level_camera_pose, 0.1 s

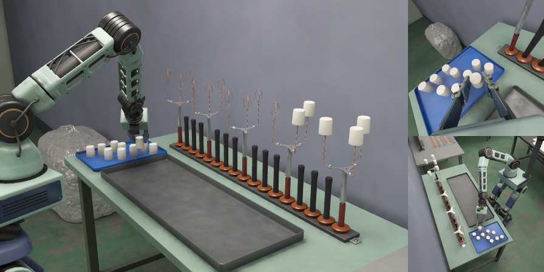R -261 606 1791, -3 71 70, 100 0 4, 32. Base. Camera 696, -1 32 95, 100 2 0
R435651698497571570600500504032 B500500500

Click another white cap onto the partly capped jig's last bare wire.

R439640693501572570600501498000
